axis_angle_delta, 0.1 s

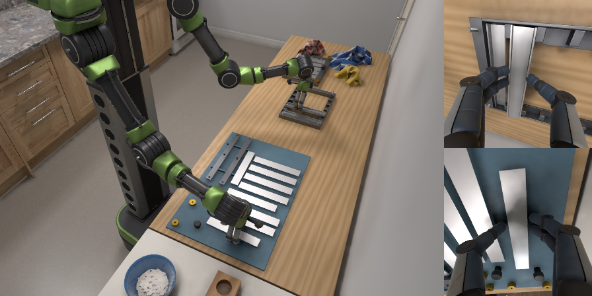R 636 -203 886, 0 0 -100, 12 -99 0, 39, tips 0 -29 145, 12 27 147, -12 27 147. L 495 572 902, 8 -21 -97, -13 97 -22, 26, tips 0 22 145, 12 -21 147, -12 -21 146. Base. Camera 956 -752 1904, -42 59 -69, 82 58 0

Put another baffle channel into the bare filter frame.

right position: 0.0 0.0 -0.1; thumb: 0.0 0.0 0.0; index: 0.0 0.0 0.0; middle: 0.0 0.0 0.0
left position: 0.0 0.0 -0.3; rotation: 0.12 0.99 -0.01 1.1; gripper: 1.2; thumb: 0.0 -1.6 -0.6; index: 0.0 1.4 -0.5; middle: 0.0 1.4 -0.5
base: 0.0 0.0 0.0
